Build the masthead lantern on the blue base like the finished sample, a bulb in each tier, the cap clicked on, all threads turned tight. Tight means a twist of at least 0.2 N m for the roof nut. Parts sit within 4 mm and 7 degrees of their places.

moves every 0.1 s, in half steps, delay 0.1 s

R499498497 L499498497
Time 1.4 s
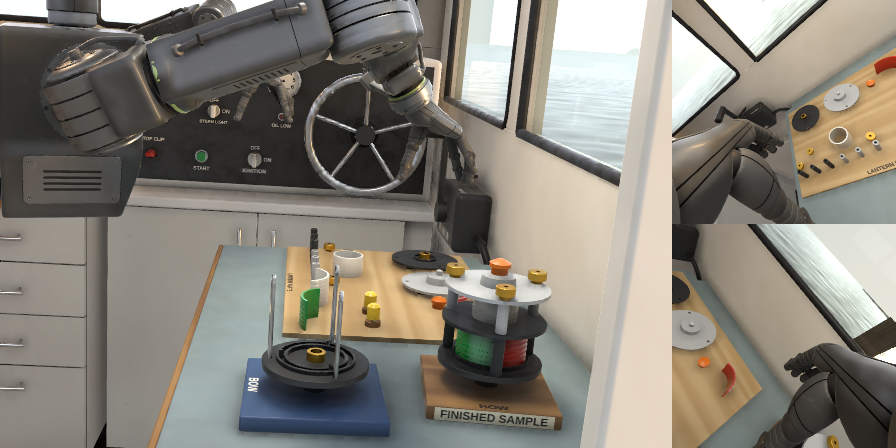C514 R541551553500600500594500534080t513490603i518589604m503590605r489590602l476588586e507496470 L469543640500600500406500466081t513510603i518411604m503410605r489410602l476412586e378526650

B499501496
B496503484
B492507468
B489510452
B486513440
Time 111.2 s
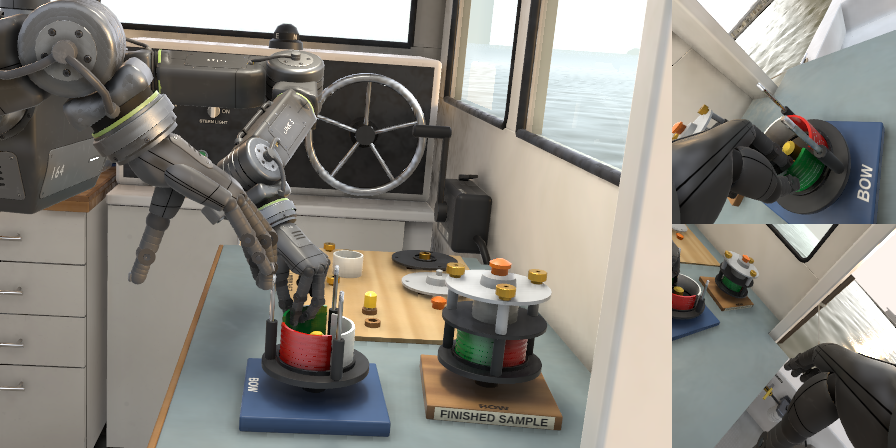C514 R477551410500600501597500523080t513490603i518589604m503590605r489590602l476588586e385531401 L494592502501600498417502556000t513468605i520457606m505455605r492464547l482465543e485524587

L499510502
L498498504
Lt502487495m499504498
hold
hold
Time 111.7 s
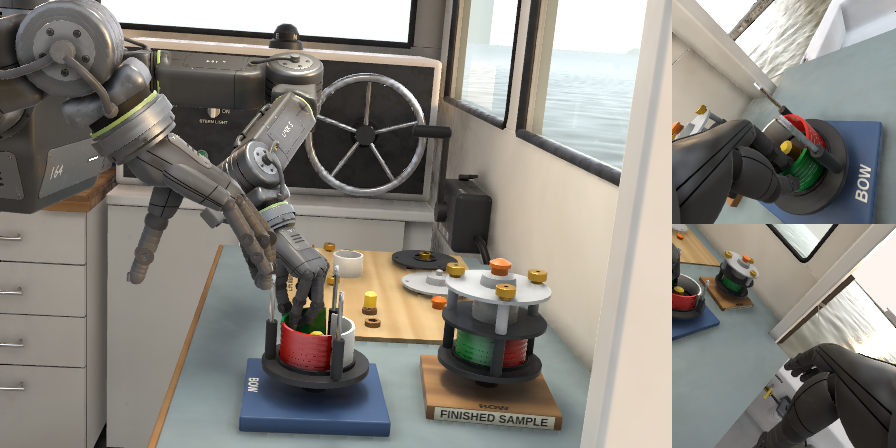C514 R477551410500600501597500523080t513490603i518589604m503590605r489590602l476588586e385531401 L494593501501600498417502556000t513468605i520457606m505454604r492464547l482465543e485524587

hold
hold
L499490502
L499482502
hold
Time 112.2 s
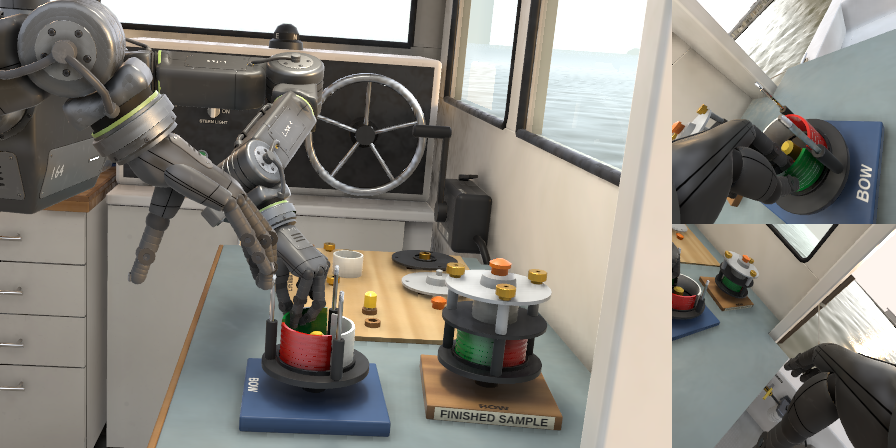C514 R477551410500600501597500523080t513490603i518589604m503590605r489590602l476588586e385531401 L494592502501600498417502556000t512468604i520457606m505454605r492464547l482465543e485524587

hold
hold
hold
hold
L498498504498500499500
L496498505494504500500
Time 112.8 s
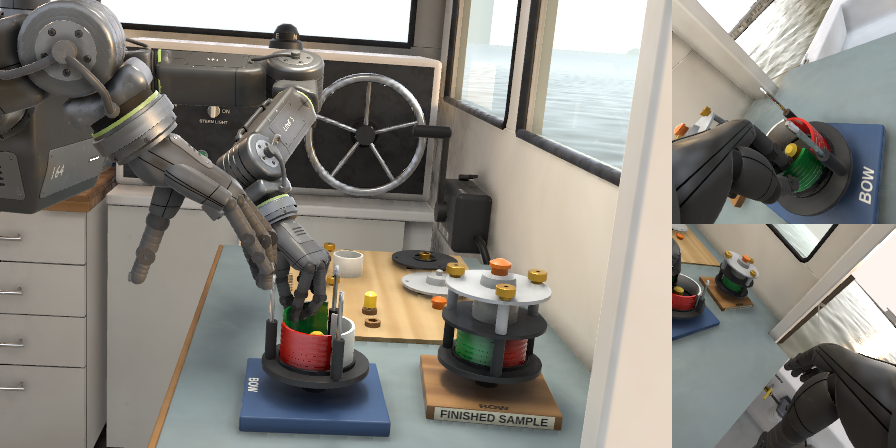C514 R477551410500600501597500523080t513490603i518589604m503590605r489590602l476588586e385531401 L494590502501600498417502556000t512468604i520457606m505454605r492464547l482465543e485523587

L494498508489510500500
L495502507
L497506507493508501500
L498508504
L500508500
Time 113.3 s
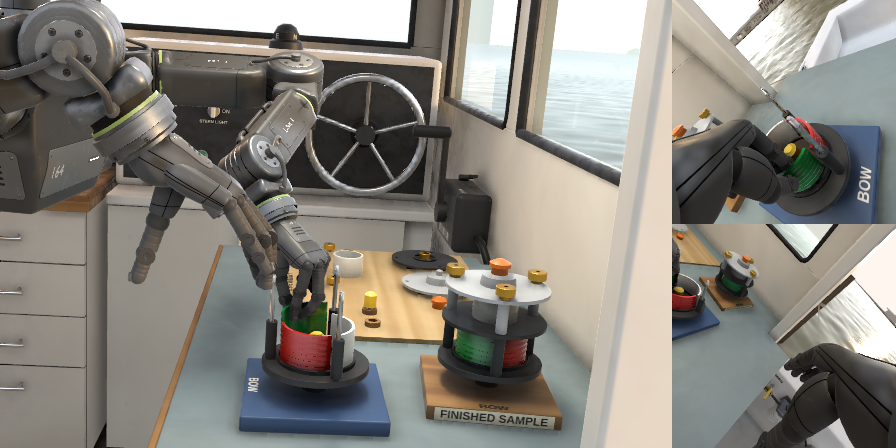C514 R477551410500600501597500523080t513490603i518589604m503590605r489590602l476588586e385531401 L494591502501600494420504559000t512468604i520457606m505454605r492464547l482465543e484524591

L500510500
L500512500
L499514502
hold
hold
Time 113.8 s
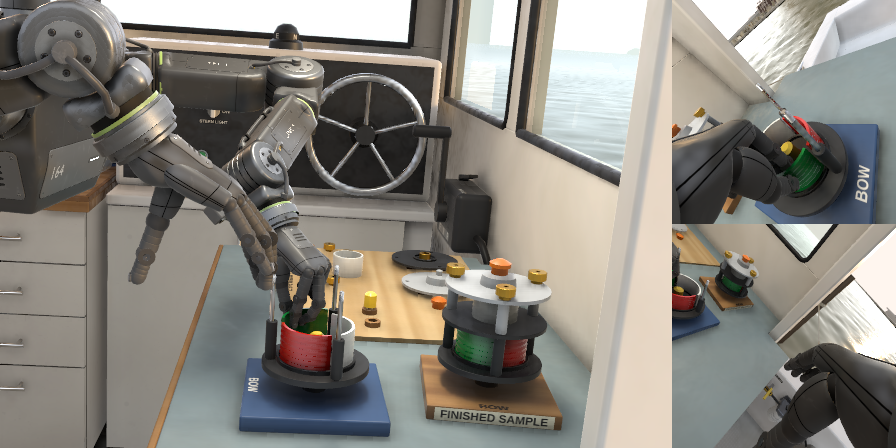C514 R477551410500600501597500523080t513490603i518589604m503590605r489590602l476588586e385531401 L494593502500600493420504560000t512468604i520457606m505454605r492464547l482465543e484526591

hold
Lt501487495m500504498
hold
hold
Lt501492497i499503499m500503499
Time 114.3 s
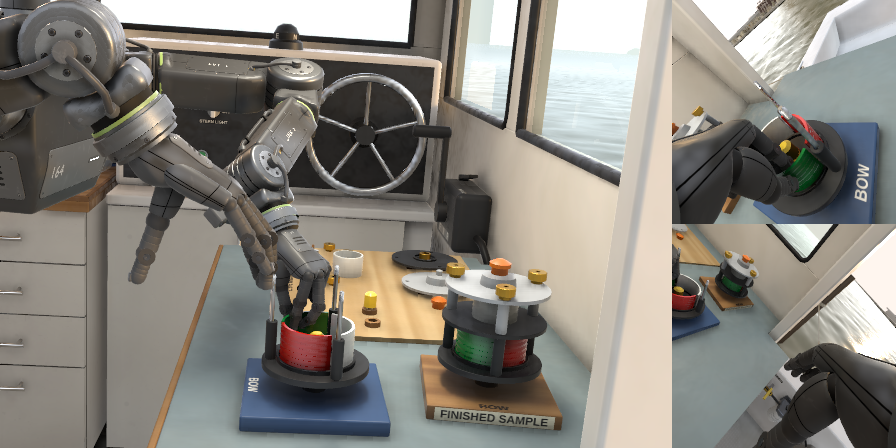C514 R477551410500600501597500523080t513490603i518589604m503590605r489590602l476588586e385531401 L494594502500600493420504560000t512468604i520457606m505454605r492464547l482465543e484527591

Lt501498500i500501500m500501500
Lt500501500i500499500m500499500
Lt500501500i500498501m500499500
Lt500502500i500497501m500498500
Lt500502500i500496501m500497500
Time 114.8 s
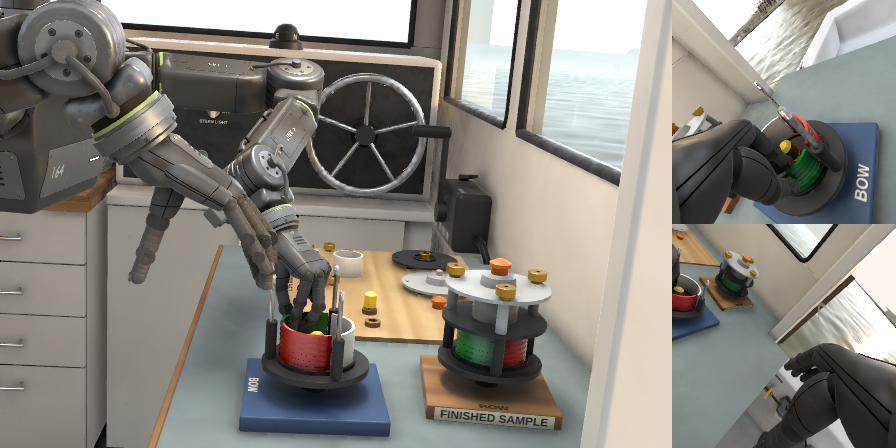C514 R477551410500600501597500523080t513490603i518589604m503590605r489590602l476588586e385531401 L494594502500600493420504560003t511470605i520456606m505453605r492464547l482465543e484527591

Lt501505500i499491500m500494500r500500501l500500501
Lt501503500i500492499m500495500r500501505l501502502
Lm500498500r500501504l500502504
Li501497499l500501503
L497490501r500502503l500500502
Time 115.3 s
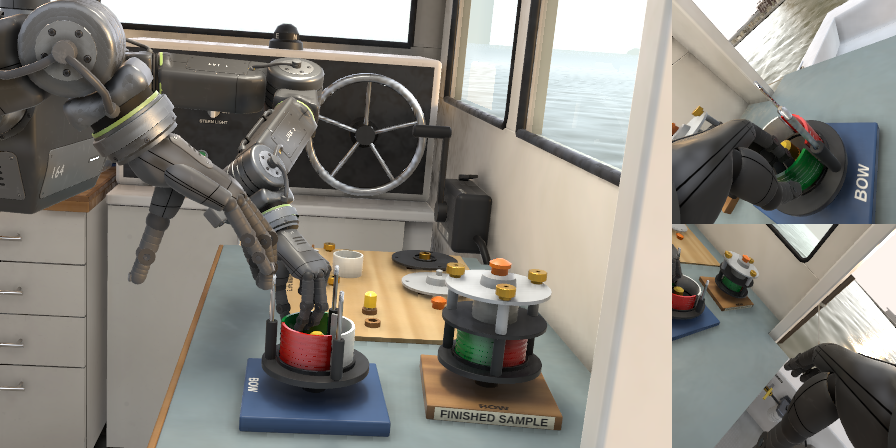C514 R477551410500600501597500523080t513490603i518589604m503590605r489590602l476588586e385531401 L494594502500600493420504560014t512474605i519447606m505447605r492465550l482467545e484527591

L497468501i500501500r500502503l500500503
L498438504500498500500m500499500l500500502e498454504
L501408507500496500500r500499503l500501503e496434509
L508386516500492500500t500503500i500497500m500496501e492420520
L523380538500490500500t500508500i500492500m500492501
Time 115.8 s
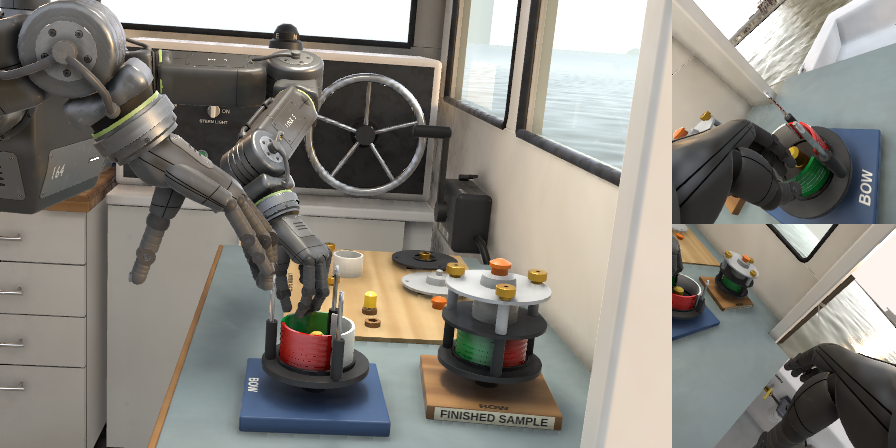C514 R477551410500600501597500523080t513490603i518589604m503590605r489590602l476588586e384531401 L494585502500600493419504559014t512474605i520447606m505447605r492467555l482467549e484519592

L541388563502486501500m500493500
L560408590502482501500
L570430607502480501500
L577452621502478501500e463478599
L579470628503478499500e460488596
